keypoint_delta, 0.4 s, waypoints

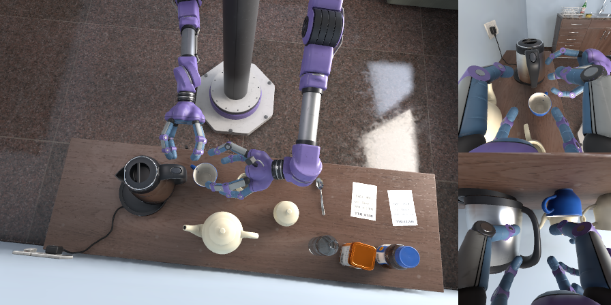R -146 1101 325, -5 28 -96, 70 -68 -23, 89, tips 0 -54 179, 54 0 179, 0 54 179, -54 0 179. L -24 1035 248, -92 39 5, -24 -65 72, 119, tips 0 70 179, 70 0 179, 0 -69 179, -70 0 178. Camera 1232, 1 96 29, 100 -1 0

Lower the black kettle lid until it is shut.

R505503460511484496477516504t500513500i488500500m500489500r514500500 L500500500499497503501503497t500500500i501500500m500500500r500500500
